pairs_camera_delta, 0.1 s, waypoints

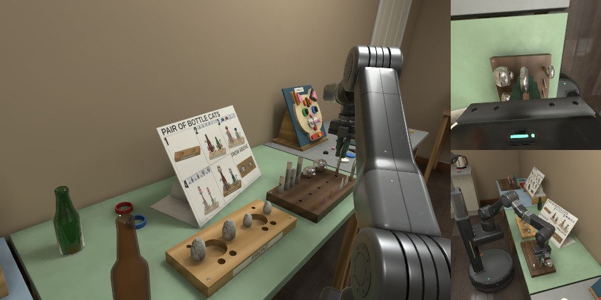R 436 15 1049, -5 93 36, 75 27 -61, 11. Base. Camera 483, 5 -94 -35

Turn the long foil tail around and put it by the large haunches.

position x=-95 y=-2 z=-81 rotation rx=+1.9 ry=-28.7 rz=-11.2 grip=-4 | base forward=+0 left=+0 turn_left=+0.0
